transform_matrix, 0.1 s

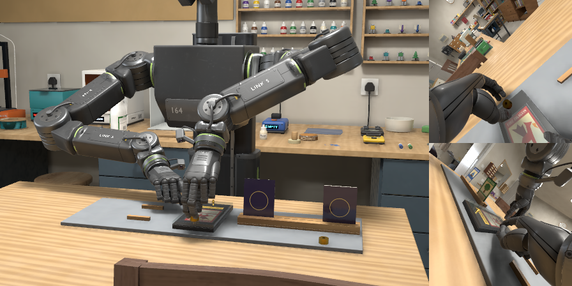R 460 84 5, 32 32 -89, 63 63 45, 0, tips 28 65 79, 24 92 102, 4 34 54, -8 32 50, -19 31 46. L 553 164 47, -1 0 -100, -100 -5 1, 26, tips 12 -20 105, 20 -58 105, 5 -58 105, -8 -34 55, -18 -33 49. Base. Camera 1484 536 354, -93 -33 -17, -34 94 0
right matrix: -0.705 0.633 0.320 0.460 0.709 0.628 0.319 0.084 0.001 0.452 -0.892 0.005; gripper: 0.000; thumb: 0.028 0.065 0.079; index: 0.024 0.092 0.102; middle: 0.004 0.034 0.054; ring: -0.008 0.032 0.050; little: -0.019 0.031 0.046
left matrix: 0.046 -0.999 -0.013 0.553 -0.999 -0.046 -0.002 0.164 0.002 0.014 -1.000 0.047; gripper: 0.026; thumb: 0.012 -0.020 0.105; index: 0.020 -0.058 0.105; middle: 0.005 -0.058 0.105; ring: -0.008 -0.034 0.055; little: -0.018 -0.033 0.049
base: 0.000 0.000 0.000

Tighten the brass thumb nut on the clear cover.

right matrix: -0.705 0.639 0.308 0.460 0.709 0.636 0.304 0.083 -0.001 0.433 -0.902 0.000; thumb: 0.027 0.066 0.079; index: 0.022 0.078 0.105; ring: -0.008 0.031 0.050
left matrix: 0.589 -0.808 -0.004 0.554 -0.808 -0.589 -0.005 0.163 0.001 0.006 -1.000 0.043; gripper: 0.025; middle: 0.005 -0.059 0.105
